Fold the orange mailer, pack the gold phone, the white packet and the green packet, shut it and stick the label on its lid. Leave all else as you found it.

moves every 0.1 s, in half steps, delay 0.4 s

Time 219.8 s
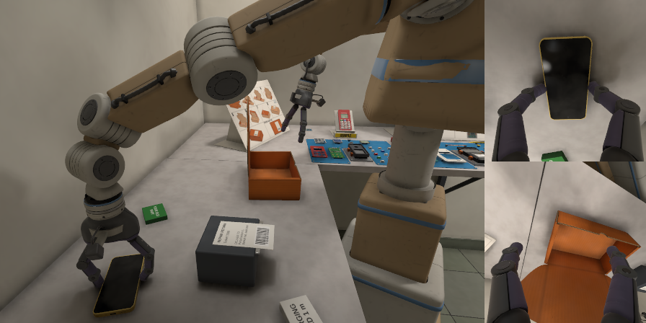C521 R541564479474596491526498403126t500426646i500574647e590478525 L441597349501600500402501480063t500543646i500463646e492501352

L508436501
L508458501
L506476501
hold
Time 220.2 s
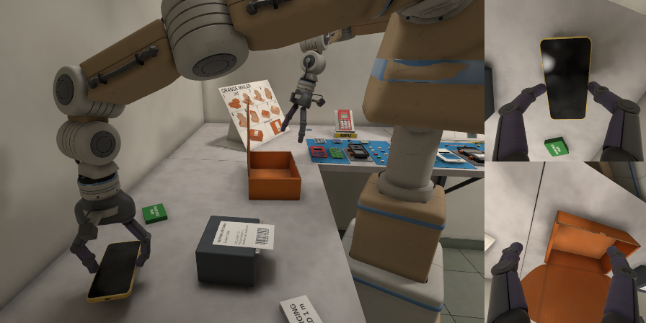C521 R540564479474596491526498403126t500426646i500574647e590478525 L441585349500600500402500480063t500543646i500463646e489490341

hold
hold
B499498495
B494491481
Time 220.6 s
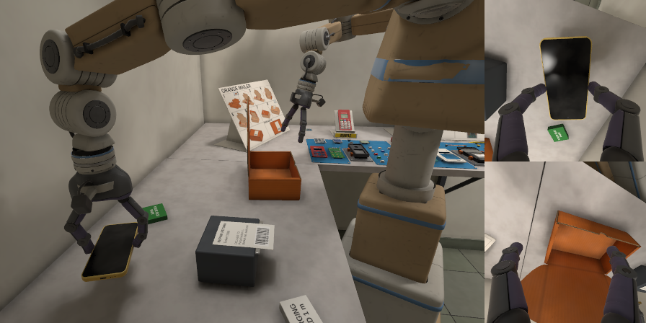C521 R540564479475596491526498403126t500426646i500574647e590478525 L441576349500600500402500480063t500543646i500463646e489484336

B488482464
B484475450
B482473444
B482473444
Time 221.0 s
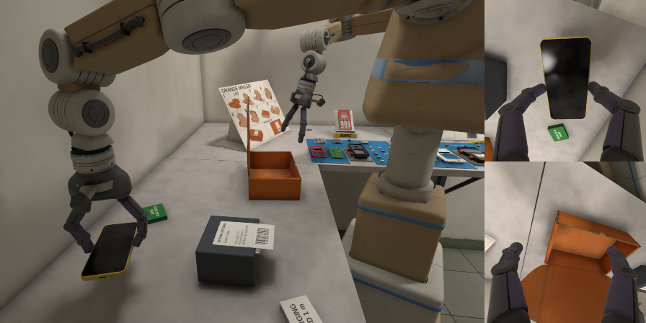C521 R541564479475596491525498403126t500426646i500574647e591478525 L441576350501600500402501481063t500543646i500463646e489484337

B486478456
B491485471
hold
hold
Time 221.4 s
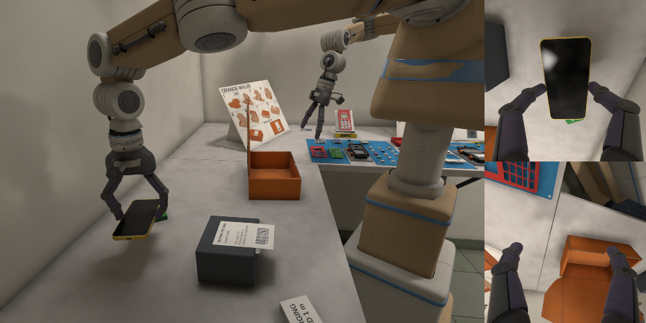C521 R563564492473596495512498401126t500426646i500574647e618478530 L446576377500600500400500494063t500543646i500463646e491484357

hold
L504496499
hold
hold
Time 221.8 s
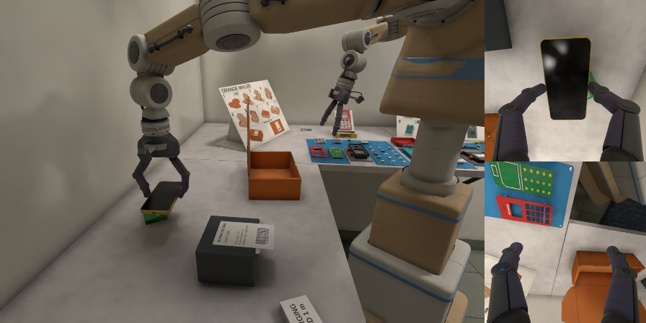C521 R578564498473596497503498400126t500426646i500574647e635478531 L451575394500600499400500503063t500543646i500463646e494484371

hold
hold
L529496499
L555494500
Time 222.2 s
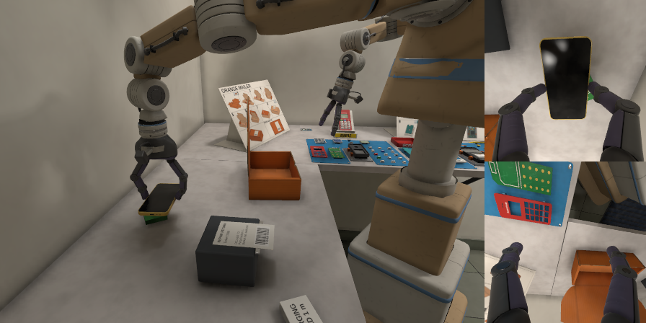C521 R577564498473596497503498400126t500426646i500574647e635478531 L450576394501600500400501503063t500543646i500463646e494484371

L582490499
L598490500
L606490502
L607492502
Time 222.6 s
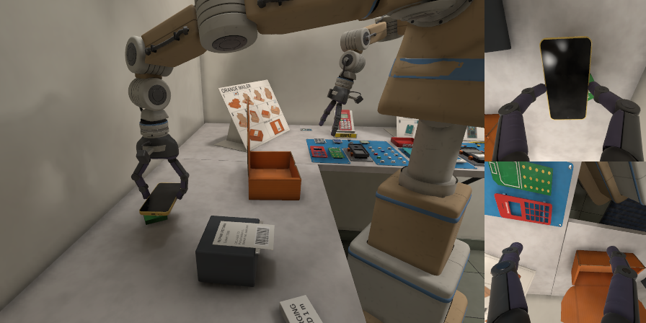C521 R577564498473596497503498400126t500426646i500574647e635478531 L452576394501600500400501503063t500543646i500463646e494484368

L606492502
L607494502
L607494502500502498500
L607492502
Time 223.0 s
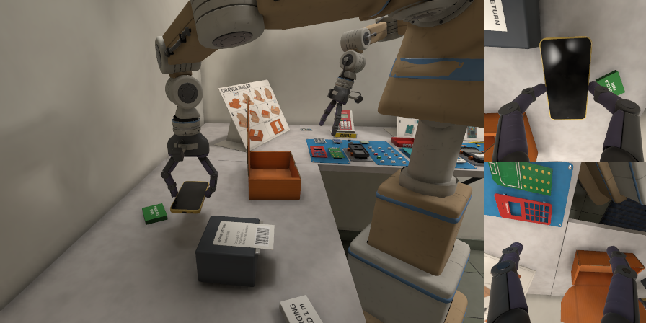C521 R577564498473596497503498400126t500426646i500574647e635478531 L471575394499600500400499503063t500543646i500463646e496483352

L607492502e496498509
L606494502e490488529
L605492504e487484548
L604492508499500496500e486490564
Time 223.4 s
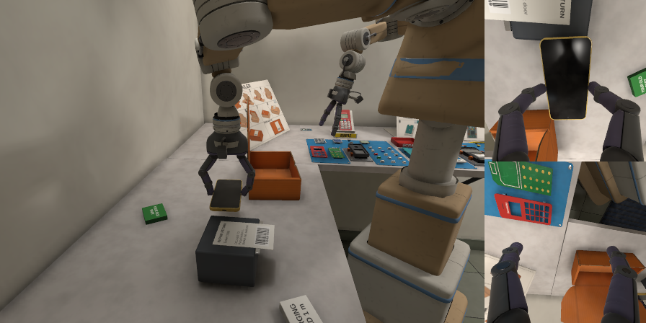C521 R577564498473596497503498400126t500426646i500574647e635478531 L493574394499600500400499503063t500543646i500463646e497484346

L586494529497500495500e486492595
L567496553e490488618
L534496578e499482614
L507496593502500502500e506484597
